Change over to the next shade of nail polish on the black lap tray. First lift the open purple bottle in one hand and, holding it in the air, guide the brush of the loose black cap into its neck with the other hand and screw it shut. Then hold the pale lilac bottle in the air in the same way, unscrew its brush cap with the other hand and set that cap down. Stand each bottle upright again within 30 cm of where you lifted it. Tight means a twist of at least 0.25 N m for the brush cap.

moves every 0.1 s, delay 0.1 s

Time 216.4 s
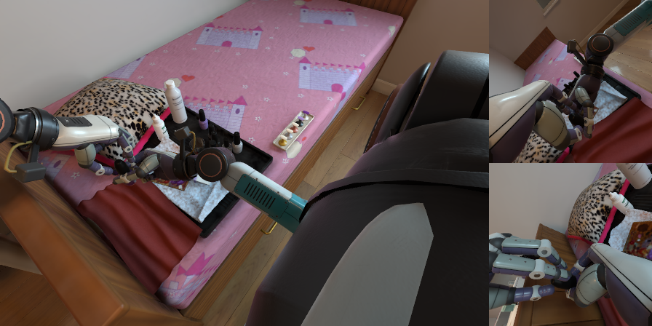C554 R430606320414496450453542577000t505536621i518548619m507532569r492529564l483531557e552609281 L435597320498600502436500423031t515476621i524429624m506430622r491468579l482468570e395536226

hold
hold
hold
hold
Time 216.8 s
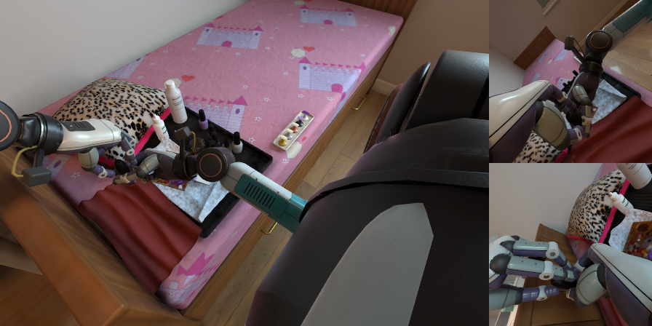C554 R430606320414496450453542577000t505536621i518548619m507532569r492529564l483531557e552609281 L435599321498600502436500423031t515476621i524429624m506430622r491468579l482468570e395536226

hold
Lt500498500i500508499m500502500
Lt500496500i500510499m500504500
hold
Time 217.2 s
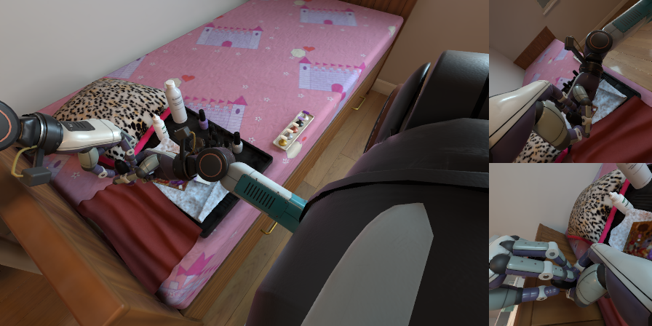C554 R430606320414496450453542577000t505536621i518548619m507532569r492529564l483531557e552609281 L435599321498600502436500423030t515475621i524430623m506430622r491468579l482468570e395536226

Lt500497500i500505499m500504500
Ri506470481 Lt500497500i499499500m500504500
Lt500497500
Lt500497500m500504500
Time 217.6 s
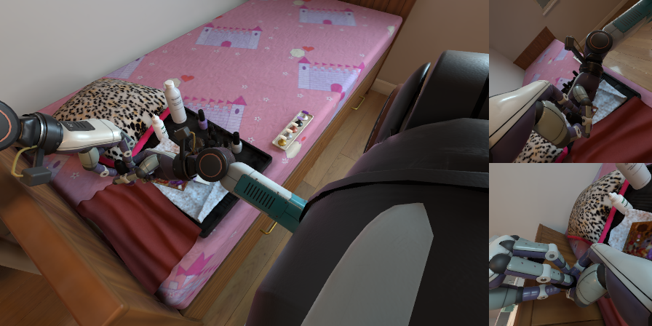C554 R430606320414496450453542577000t505536621i518549619m507532569r492529564l483531557e552609281 L435599321498600502436501423020t515471622i524438623m506435622r491468579l482468570e395536226

Rt514542476i507469479 Lt500496500m500499500
hold
Lt500499500m500502499
Lt500493498i500505499m500507498r500501497l500500499
